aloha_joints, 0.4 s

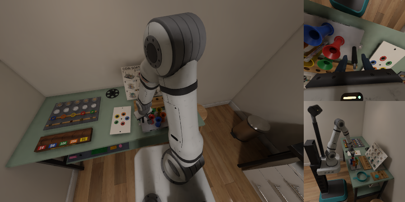R joints -26 18 144 -3 7 4, 380 152 101, 18 8 -98, -42 91 0, 44. Torso joints 522. Base. Camera -1 139 748, 63 -9 -77, -14 -99 0
[-0.449, 0.315, 2.512, -0.055, 0.114, 0.067, 0.40, 0.522, 0.000, 0.000, 0.000]

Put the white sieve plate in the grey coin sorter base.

[-0.454, 0.230, 2.497, -0.042, 0.221, 0.062, 0.40, 0.522, 0.000, 0.000, 0.000]
